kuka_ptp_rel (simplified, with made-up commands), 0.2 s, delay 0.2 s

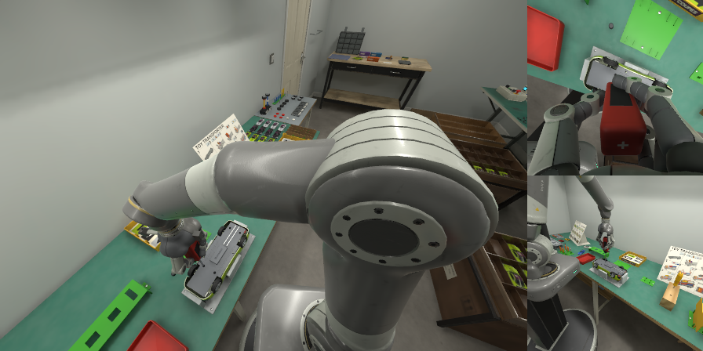R joints -38 10 33 117 -25 64 60, 227 410 232, 2 1 -100, 100 -3 2, 36, tips 0 -25 174, 30 4 176, 0 33 177, -30 3 177. Torso joints 741. Base. Camera 21 163 812, 70 5 -71, 8 -100 0

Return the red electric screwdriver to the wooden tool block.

PTP_REL {A1 3.40, A2 -0.38, A3 -2.20, A4 -1.36, A5 0.21, A6 1.72, A7 -4.82}
GRIP(20.6)
